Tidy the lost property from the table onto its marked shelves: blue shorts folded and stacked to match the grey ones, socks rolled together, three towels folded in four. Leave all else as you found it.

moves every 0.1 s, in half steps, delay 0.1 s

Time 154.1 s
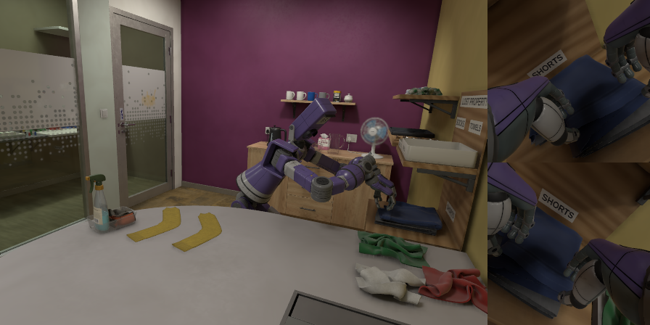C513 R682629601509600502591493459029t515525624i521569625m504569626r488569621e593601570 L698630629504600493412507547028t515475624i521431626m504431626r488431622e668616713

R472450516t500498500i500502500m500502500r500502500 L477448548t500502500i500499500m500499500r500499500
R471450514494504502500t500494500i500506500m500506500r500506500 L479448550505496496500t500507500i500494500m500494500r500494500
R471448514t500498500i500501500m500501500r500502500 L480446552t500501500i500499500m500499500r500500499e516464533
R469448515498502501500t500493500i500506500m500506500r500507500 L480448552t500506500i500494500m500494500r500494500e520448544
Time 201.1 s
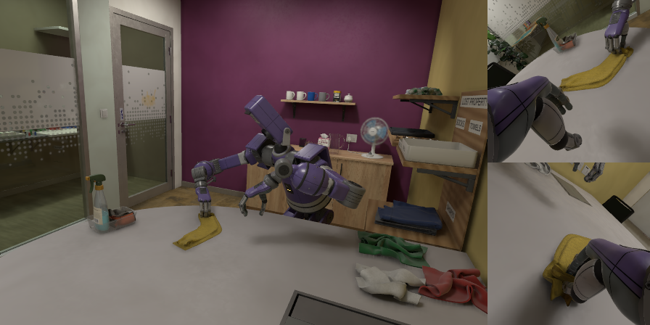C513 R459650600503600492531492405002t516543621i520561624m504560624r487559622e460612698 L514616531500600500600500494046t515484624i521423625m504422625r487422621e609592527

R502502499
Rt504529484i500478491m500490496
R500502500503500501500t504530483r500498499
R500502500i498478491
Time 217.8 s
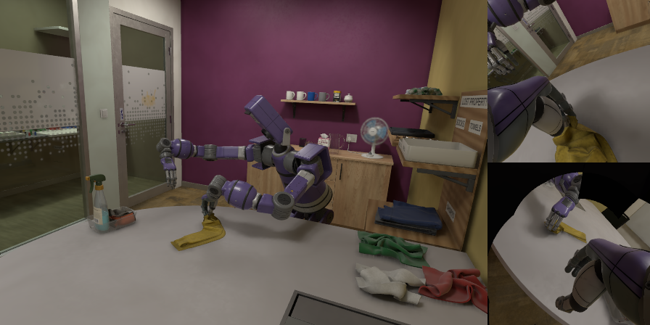C513 R408621635504600492544491411046t515516625i521577626m504578626r487578622e453589694 L466644586496600508544509411000t509448619i521445625m503439626r487448621e545613544

L513486476518500509500m502515493
L513486476518500509500
L511488477518500509500
L511490477518500509500
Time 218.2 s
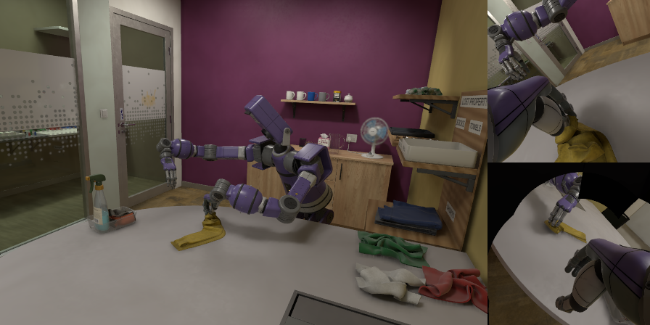C513 R408621635504600492544491411046t515516625i521577626m504578626r487578622e453589694 L468640582490597521543524413000t509448619i522445625m503439626r487448621e550616541

L513496472520500510500e530514489
L515502471520500510500
L515506471520500510500
L512504473520500510500
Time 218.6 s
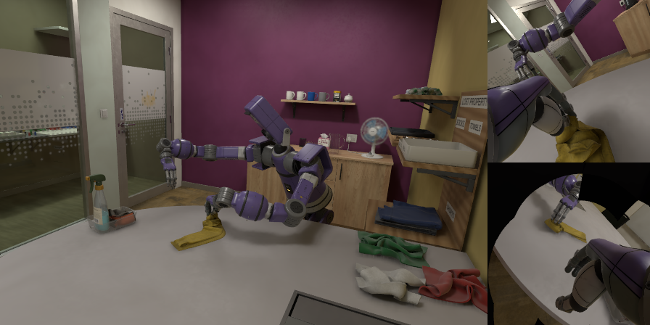C513 R408621635504600492544491411046t515516625i521577626m504578626r487578622e453590694 L471640577483592535540539417000t509448619i522445625m503439626r487449621e556619539

L507504483513500506500
hold
hold
hold
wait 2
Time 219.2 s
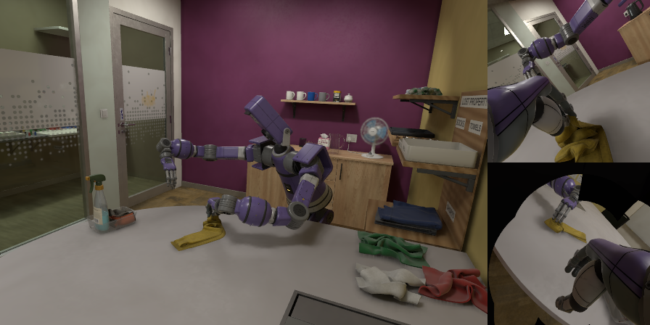C513 R408621635504600492544491411046t515516625i521577626m504578626r487578622e453590694 L472640574479588542539547421000t509448619i522445625m503439626r487449621e559622540

L507504489506500504500
L513510476513500506500
L515514471515500507500
L513514472513500506500
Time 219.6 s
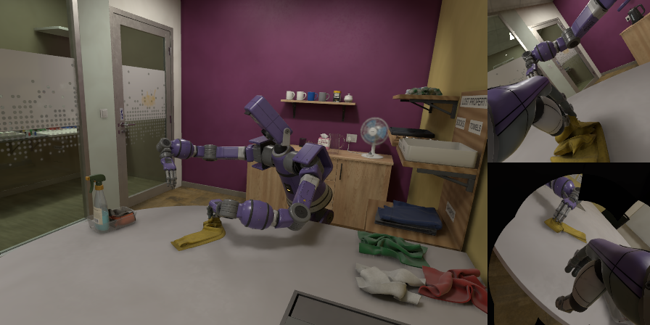C513 R408621635504600492544491411046t515516625i521577626m504578626r487578622e453590694 L473641571477585547537553424000t509448619i522445625m503439626r487449621e561623540

L512516479508500504500
L507518485
L506518487
L506516487t510477486i497521490
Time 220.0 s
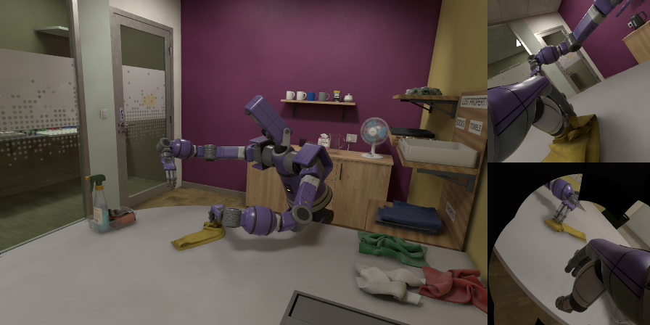C513 R408621635504600492544491411046t515516625i521577626m504578626r487578622e453590694 L475645567475582551536557426000t509448619i522445625m503439626r487449621e563626541

L505510490492500496500t509485493i498516493m502513495r500499500
L502504495485500493500t507503501i498505498m501507497r500495500
L501500497481500490500t506515505i498497500m501503498r500493500
L501500497481500490500t506517505i498496500m500503498
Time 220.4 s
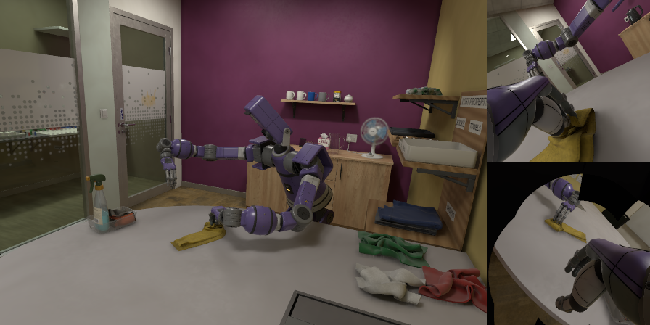C513 R408621635504600492544491411046t515516625i521577626m504578626r487578622e453590694 L476646565478586545538551422000t509450619i523445625m503439627r487446621e563625540

L499498498480500490500t507519505i498493500m501500498r500495500
L500500500480500490500t503510502i499495500m500498500
L500498500480500490500t500505501i500496501m500496501r500496500
L502500499481500490500t499501500i501498501m500496501r500496500e496476489
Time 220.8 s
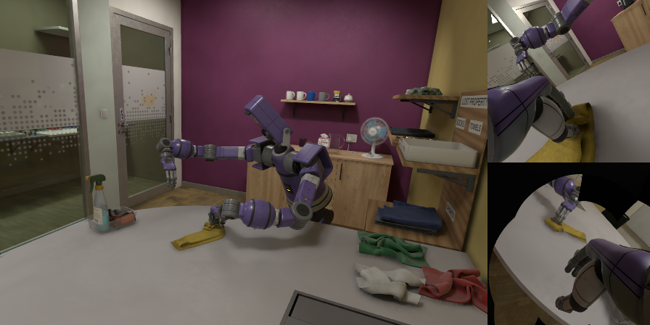C513 R408621635504600492544491411046t515516625i521577626m504578626r487578622e453590694 L477647564484593532541536416015t516469625i520439625m504440625r487440621e562621538

L501500497481500490500t499502499i501497500m500496500r500496500
L501500497480500490500t499501500i500499500m500498500
L500500500482500491500t499503500i500497500m500497500r500497500
L500498500485500493500i500497500m500497500
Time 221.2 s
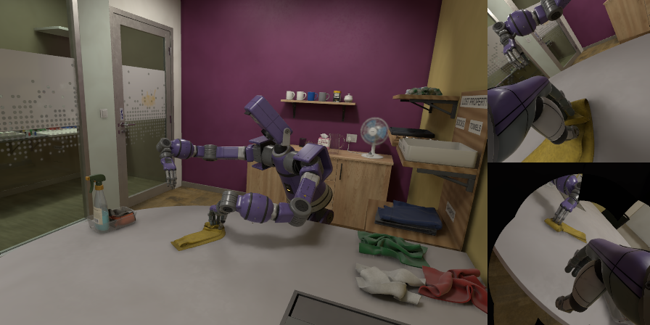C513 R408621635504600492544491411046t515516625i521577626m504578626r487578622e453590694 L477647563491598518543520412020t515471624i521436626m504436625r487435621e561616536

L500498500485500493500t500503500i500496500m500496500r500496500
L500498500482500491500i500498500m500499500r500498500
L500498500482500491500t500504500i500497500m500497500r500496500
L500496500484500491500t500502500m500498500r500498500
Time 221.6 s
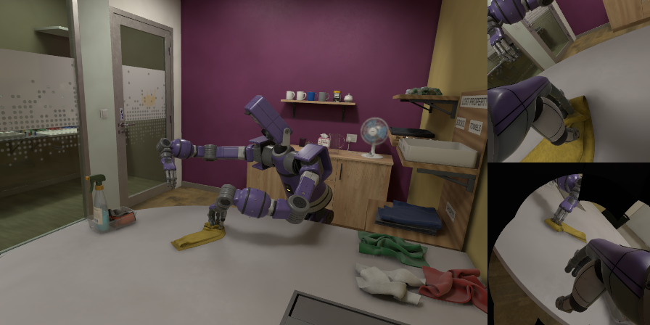C513 R408621635504600492544491411046t515516625i521577626m504578626r487578622e453590694 L477646562497600506544507410026t515474625i521432626m504433625r487432621e558613535

L500488500487500494500t500505500i500495500m500495500r500495500
L500480500490500495500t500502500i500498500m500498500r500498500
L500476500492500496500t500506500i500495500m500495500r500495500
L500474500494500496500t500502500i500499500m500499500r500499500
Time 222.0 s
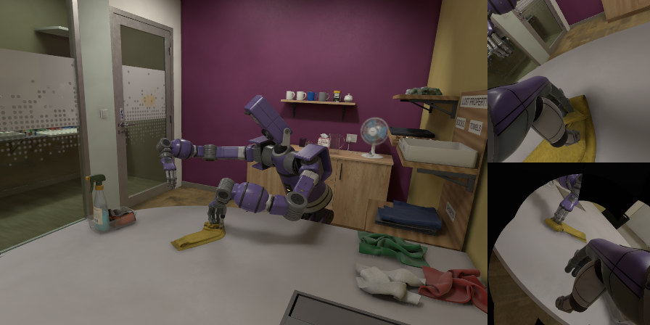C513 R408621635504600492544491411046t515516625i521577626m504578626r487578622e453590694 L477644562501600497544497410034t515478625i521428626m504428625r487428621e556610535

L500474500494500496500t500506500i500494500m500494500r501494500
L499476503492500496500t500502500i500499500m500498500r501498500
L494486513490500495500t500506500i500494500m500494500r500494500
L489492523487500494500t500501500i500499500m500499500r500499500
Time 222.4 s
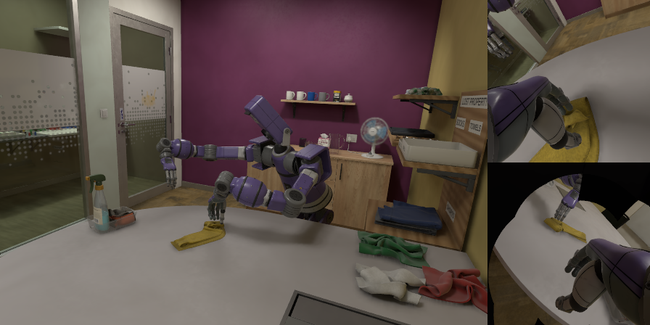C513 R408621635504600492544491411046t515516625i521577626m504578626r487578622e453590694 L477639562504600491544490411043t515482625i521424626m504424625r488423621e554606535

L487496528485500493500t500506500i500494500m500495500r500495500
L487496528484500491500t500502500i500499500m500499500r500499500
L485498529484500491500t500506500i500494500m500494500r500494500
L485498529485500493500t500502500i500498500m500498500r500498500
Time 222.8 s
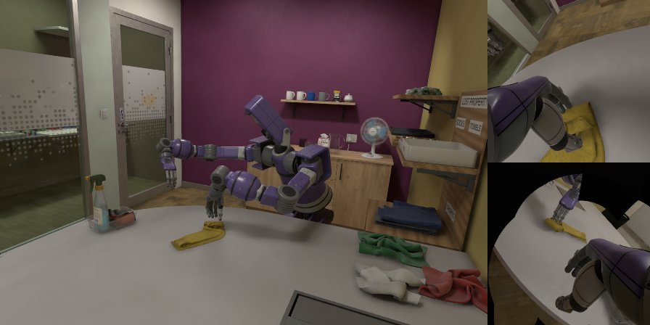C513 R408621635504600492544491411046t515516625i521577626m504578626r487578622e453590694 L475638568510598480543478413052t515487625i521420626m504420625r488419621e547603538

L487498528485500493500t500506500i500494500m500494500r500494500
L488498526485500493500e468478518
L491498518
hold
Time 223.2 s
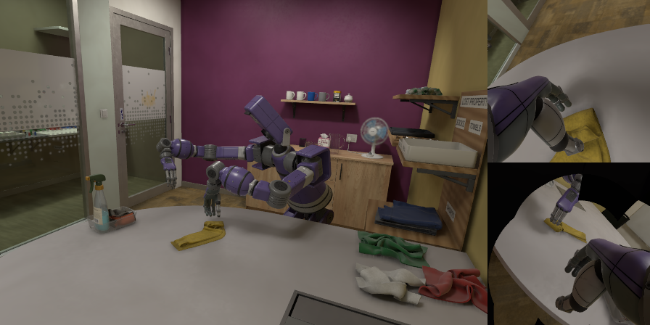C513 R408621635504600492544491411046t515516625i521577626m504578626r487578622e453590694 L472637573515594470542466416063t514492625i521414626m504414625r488414621e540600542

L500500500500500500500
hold
R504500499t500499500i500501500r500501500 L503498497r500501500
R519500487500502500500 L518488485506494504500t501495500i500502500m500502500
R534500475500504500500t500498500i500502500m500501500r500502500 L536476470512486509500t501498500i500501500r500502500
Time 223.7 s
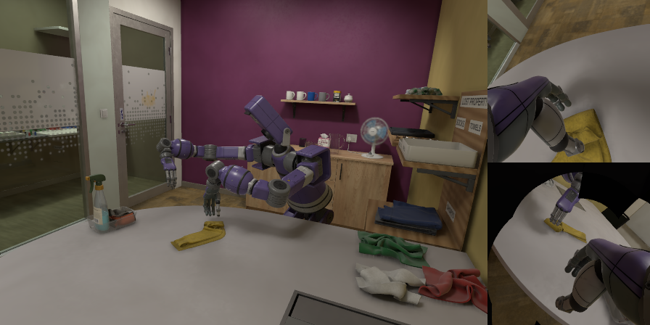C513 R408621635504600492544491411046t515516625i521577626m504578626r487578622e453590695 L472637573515594469542466416064t514493625i521414626m504414625r488413621e539599542

R544500468500506500500t500499500e508504529 L545468461514482510500t501497500i500502500
R544500469500506500500t500499500m500502500 L545468461514482510500t500492500i500505500m500503500
R542500470498506501500 L544470463516484509500t500499500i499500500m500501500
R542500470497506499500t500499500i500501500r500501500 L544470461516484509500t500495500i500503500m500503500r500502500
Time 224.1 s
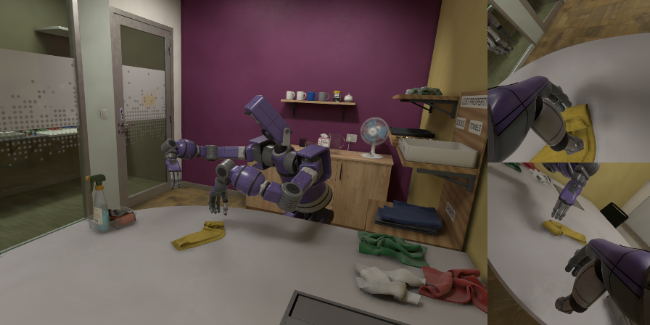C513 R416621629503600493540492409049t515515625i521579625m504579626r487580622e455591700 L481631566511597480554477419057t515489625i521416626m504416625r488415621e552600534

R544500469499506498500 L544468461513482508500t500503500i500499500m500501500
R546500469500506500500t500498500i500502500m500501500r500502500 L544472461513482508500i500501500
R552504473497508499500 L538484463512484509500
R560508477495510498500t500498500i500502500m500502500r500502500 L529498462507484508500t500501500i500501500m500501500r500501500
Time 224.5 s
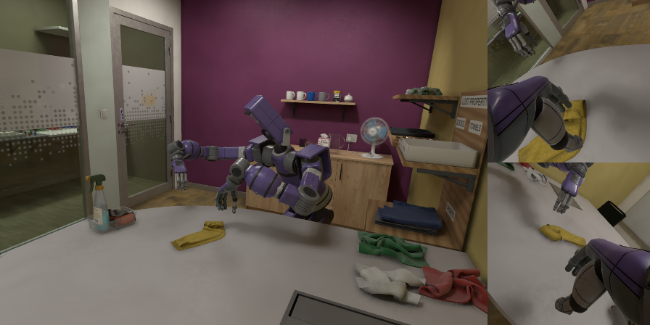C513 R426621622503600492536492407051t515514625i521580625m504580626r487581622e456592703 L490624558506599492565490424055t515488625i521417626m504418626r488417621e567601528

R563508480493510498500 L527502463505484507500
R565508479493510498500t501498500m500502500r501502500e514500533 L525502463505484507500t500499500i500501500r500502500
R567508479493510498500e512498528 L525504463506482506500t500496500i500502500m500501500
R565510479493512498500t500498500i499502500e510498522 L526504461506482506500t500499500
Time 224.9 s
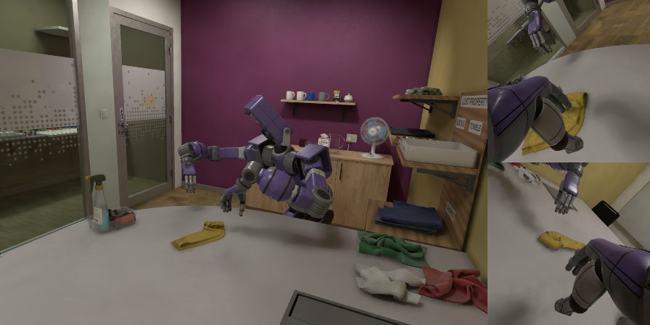C513 R439623617503599488529488405055t515512625i522582625m504582626r487583622e458593710 L496624550501600497574497433055t515488625i521418626m504419626r488418621e579602526

R564510477493512498500m500501500r500501500e509502518 L526504461505484507500t500497500i500502500m500502500
R566508477493510498500i500502500m500502500r500501500e506502511 L525502463505484507500t500500499i500501500m500501500r500501500
R567510479495510498500t500499500e504498511 L527502463505484507500
R565508479495510498500t500498500i500501500r500502500e502502506 L527504463505484507500t500499500i500501500m500501500r500502500e551490501
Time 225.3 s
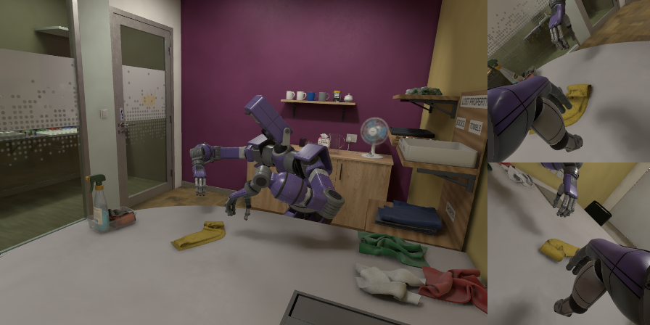C513 R453625612502599483521483404058t515510625i521584625m504583626r488584622e460593713 L501625542496600501582504443050t515486625i521420626m504420626r488419621e590602526

R565508479493510498500i500501500 L525504463505484507500t500500501
R568508476493510498500i500502500m500501500 L525502462505482507500
R564508477493512498500 L525504463505482507500t500499500m500501500
R567510479495512498500t500498500i500502500m500502500r500501500 L527504463505484507500t500499500r500501500
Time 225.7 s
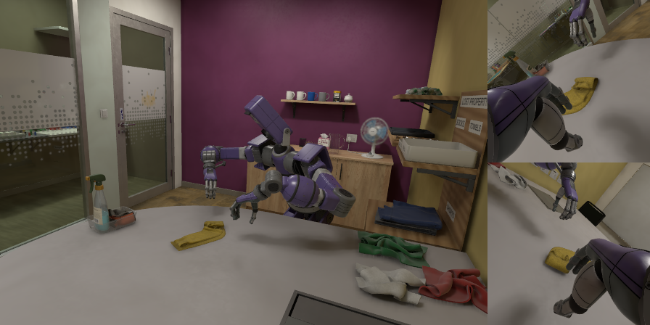C513 R467627607502598479513479403061t515509625i521585625m504585626r488586622e460594714 L506625534490599504588510453050t515486625i521421626m504421626r488421621e601600526

R567510479495510498500i500501500 L527502463505484507500t500495499i500503499m500502499
R562510478495510498500t500499500 L525502463505484507500t500499500i500501500m500501500
R536504487 L515502478502490506500
R514502497498502501500 L506502492501496502500
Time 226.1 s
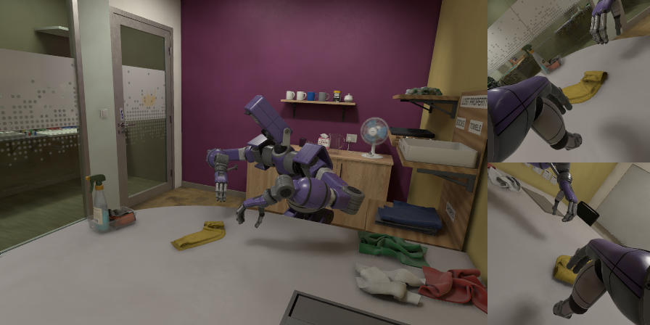C513 R481629602501597475504475403064t515507625i521586625m504586625r488586622e459598709 L512626526485599506592516465045t515483624i521423625m504422625r488421621e610598528

R500500500
hold
hold
hold
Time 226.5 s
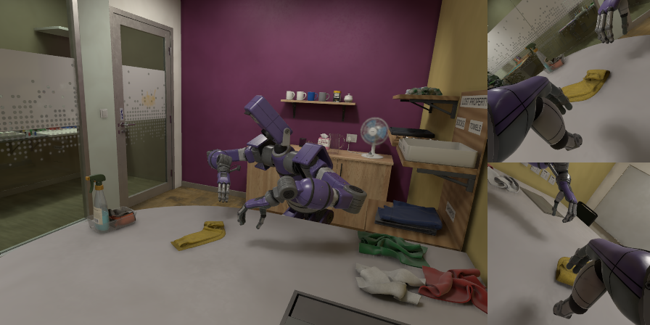C513 R482629601501597474504474403064t515507625i521586625m504586625r488586622e459599708 L512626525484598506593517467047t515484625i521422626m504422626r488421621e612597528

B504498504
B514491517
B528483533
B539477545
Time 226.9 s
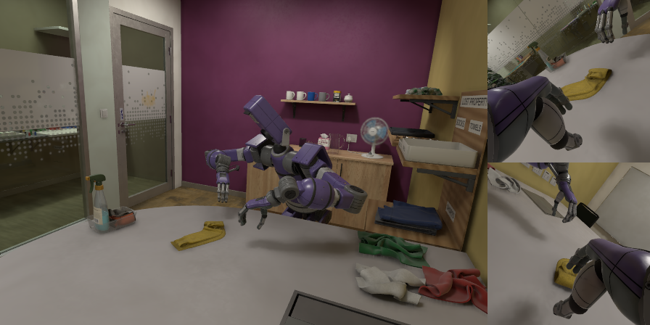C513 R481628598501597474507474404064t515507625i521586626m504586625r488586622e455599705 L513626523483598505594518470047t515484625i521422626m504422626r488421621e611597529

B544475550
B541476548
B531482536
L505498502 B517490520
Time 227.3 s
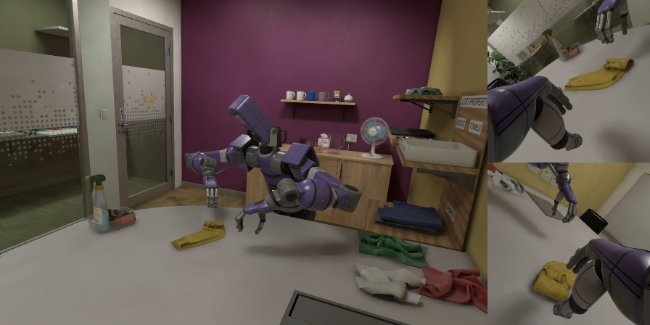C513 R468629582505597475520474406064t515507625i521586625m504587625r488586622e429599685 L510626512483599503597517483047t515484625i521422626m504422626r488421621e609597532

hold
hold
hold
hold
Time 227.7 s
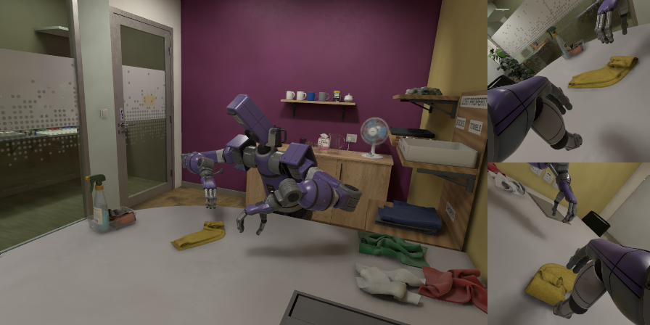C513 R468628579506597475522474406064t515507625i521586625m504587625r488586622e423599679 L511626511483598502597517485047t515484625i521422626m504422626r488421621e608597532

hold
hold
R502502499
R507518491503500501500
R517534481504498501500t500499500
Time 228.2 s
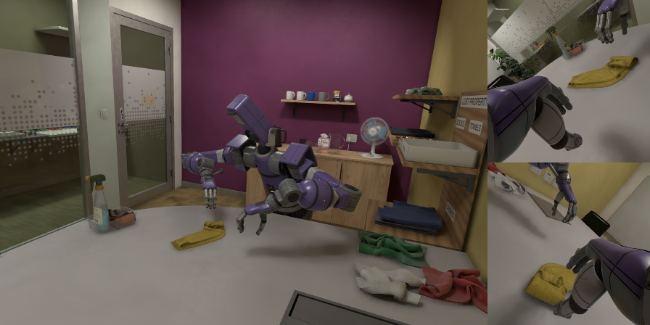C513 R467629579506597475522474406064t515507625i521586625m504587625r488586622e424599679 L511626511483598502597517485047t515484625i521422626m504422626r488421621e608597532

R521540476504498501500t500504500i500498500m500498500
R521542476504498501500t500501500i500499500m500499500
R519540476504498501500t500503500i500498500m500499500
R518540479504498501500t500499500i500501500
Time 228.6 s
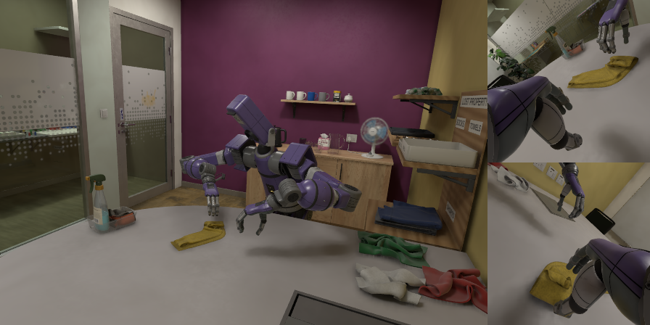C513 R471637575506597478523477405061t515509625i521585625m504585626r488586622e424605672 L511626511483599502597517485047t515484625i521422626m504422626r488421621e608597532

R510532486i500501500
R505528496501500502500i500501500
R500522500501500502500
R500520500
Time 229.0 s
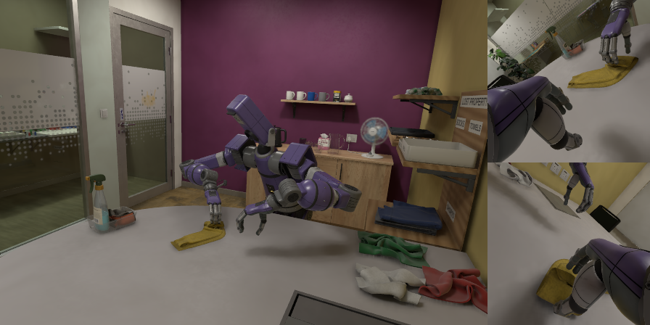C513 R474644572505598480524480405062t515508625i521586626m504585626r488586622e425609667 L511626511483598502597517485047t515484625i521422626m504422626r488421621e608597532

R500522500502500499500
R500520500t500501500i500498500m500498500r500497500
R499514498t500503500m500499500r500494500
R499506498498500501500t501511499i500494500m500496499
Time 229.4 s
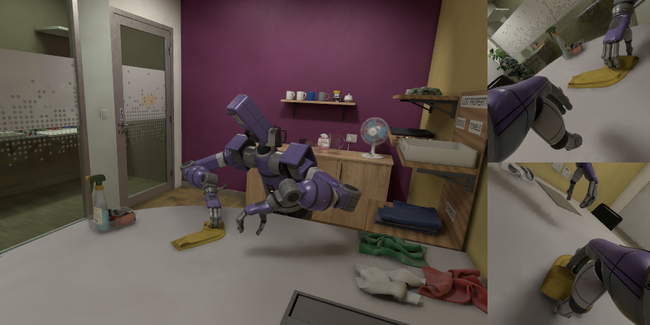C513 R474649572505598481524481405062t515508625i521586626m504585626r488586622e426611668 L511626511483598502597517485047t515484625i521422626m504422626r488421621e608597532

R499506498t502525497i500487499m500493499r500496500
R501506497496500499500t503538491i499479497m500488498r500496500
R501502497t503534490i499478496m500486498r500493500
R499498498496500499500t501519493m500488498r500491500
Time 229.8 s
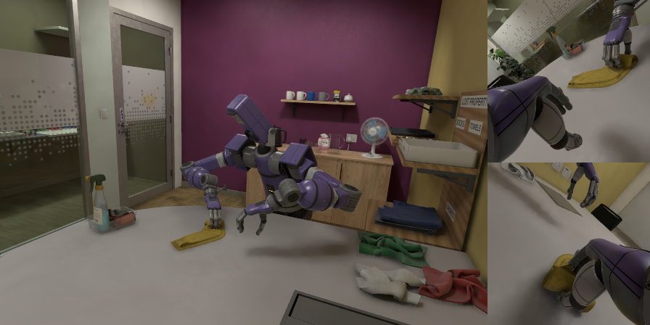C513 R474650571505598480524479405028t517531622i521572624m504577624r488580622e426612668 L511626511483598502597517485047t515484625i521422626m504422626r488421621e608597532

R499500498t500502500i500496499m500496500r500495500
R501502497497500499500t499488504i501502501m500502501
R501502497497500499500t498479506i501508502m500506502r500502500
R501500497497500499500i501506502m500503502r499500500
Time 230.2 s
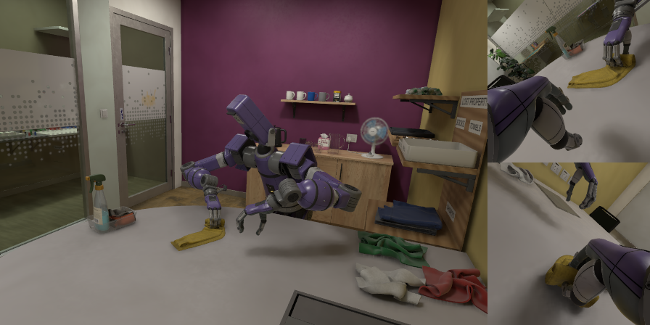C513 R474650571505597478524477406013t517539620i521566624m504569624r488572622e426613668 L511626511483598502597517485047t515484625i521422626m504422626r488421621e608597532

R499500498497500499500t499488502i500504501m500501501
R500502500497500499500t500497501i500498500m500498500r500497500
R500504500497500499500m500497500
R499504498497500499500t500501501i500496500r500497500
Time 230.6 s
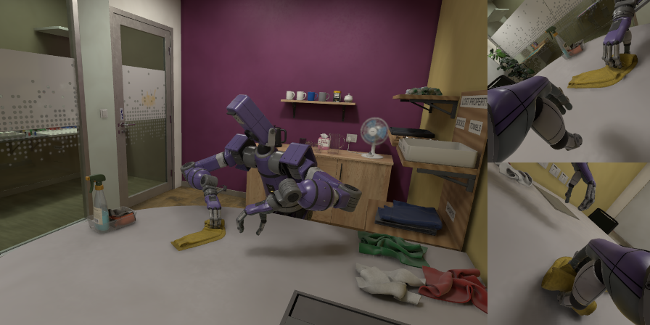C513 R474649570506597476524475406032t515525624i521572626m504572625r487572622e427613669 L511626511483598502597517485047t515484625i521422626m504422626r488421621e608597532

R501504497496500499500t500504499i500496499r500494500
R501506497t501517496i499490498m500496499r500494500
R501506497497500499500t502528490i499485495m500492497r500495500
R501502497497500499500t504532487i499482494m500490497
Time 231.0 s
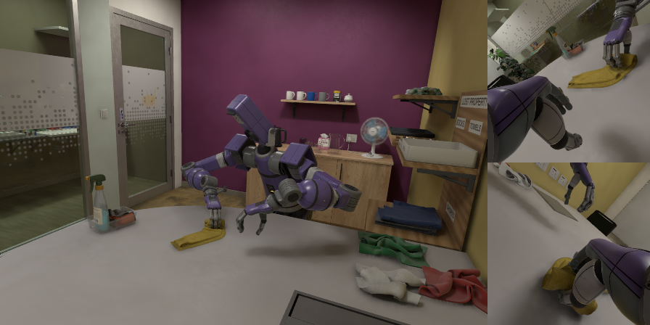C513 R474649570507596474524473407022t515530623i521566625m504569625r487566622e427614670 L511626511483598502597517485047t515484625i521422626m504422626r488421621e608597532

R499500498496500499500t503525488i500484494m500491497r500497500
R499500498t503523489i500483494m501492498r500497500
R501500497497500499500t504525487i499481493m501491497r500496500
R501500497497500499500
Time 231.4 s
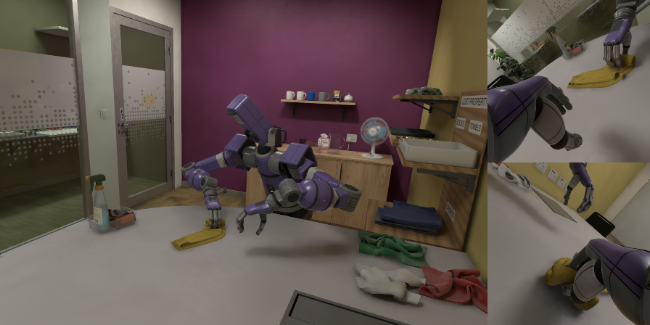C513 R474650569507596471524470408006t516542621i521562624m504563624r487563622e427614670 L511626511483598502597517485047t515484625i521422626m504422626r488421621e608597532

Rt503523489i499482494r500497500
Rt503520491i501483495m500493498r500497499
Rt502518492i501485495
Rt502515494i500486495m500494498r500497500
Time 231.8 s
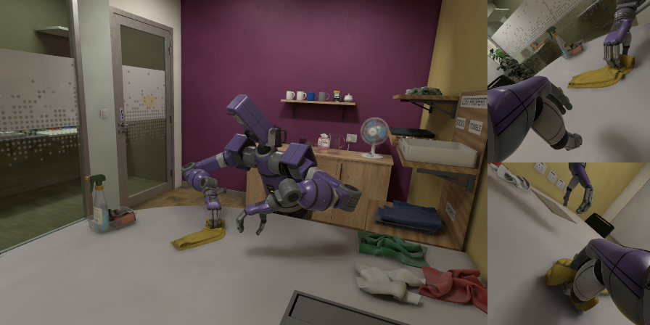C513 R474650569508595470524469408006t516541621i521562625m504562624r487560622e427615671 L511626511483598502597517485047t515484625i521422626m504422626r488421621e608597532

Rt501513495i499488496m500494498
Rt501510497i499490497m500495499
Rt500508497i499491497m500496499
Rt500507498i499492498m500497499
R499500498500502500500t500505498i500494498
R501494496509504497500t500504499m500498499
R502488493517508494500t500504499i500495498e491484467
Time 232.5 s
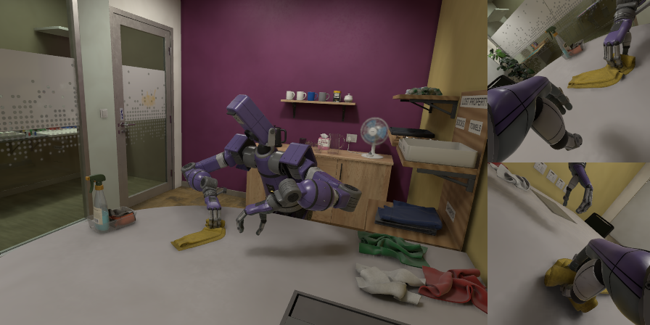C513 R474650569508595470523469408008t516538623i521561625m504561625r487557622e427615671 L511626511483598502597517485047t515484625i521422626m504422626r488421621e608597532

R501484491521510493500t500504499i500495499e490480461
R499484490523510492500t500505499m500498500
R499482490523510492500
R499482490523510492500
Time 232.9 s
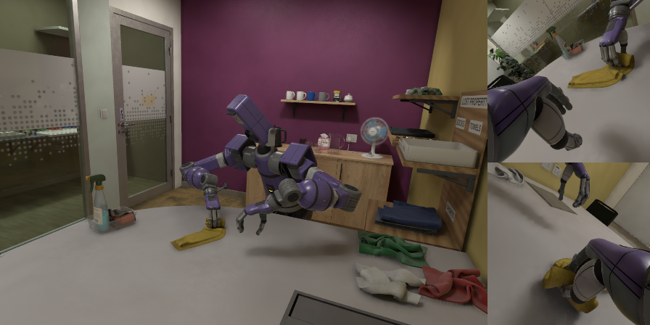C513 R474647568511598484516482403009t516537623i521560625m504561625r487557622e426612663 L511626511483598502597517485047t515484625i521422626m504422626r488421621e608597532

R496486489520516491500t500504499i499496499r500499499
R495490487518522490500t500503499i499497499r500498499
R495490485518524490500t500502500i499498500m500499500
R495490485518524490500t500501500
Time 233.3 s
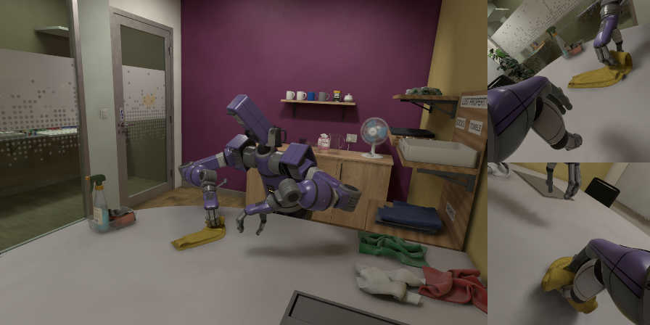C513 R474644566518598497504496400009t515536624i521560625m504561625r487556622e426610655 L511626511483599502597517485047t515484625i521422626m504422626r488421621e608597532

R497490484519524487500
R495490485518524490500
R495490485518524490500r500499500
R495492485518524490500t500502500
